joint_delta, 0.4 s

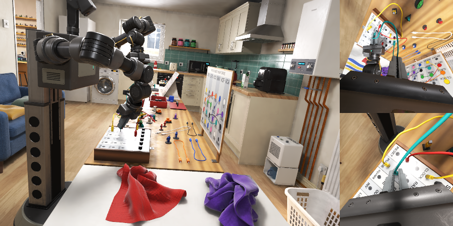R joints 97 38 -113 106 -67 31 8, 411 -226 882, -44 25 -86, 50 87 -1, 12. L joints 122 4 -93 110 -64 8 153, 455 -73 1104, 27 -32 -91, 77 64 0, 3. Torso joints 705. Base. Camera 716 -1257 1215, -8 97 -23, 99 10 10

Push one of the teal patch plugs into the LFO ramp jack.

R482496494487508488488488 L499499499497500501498498
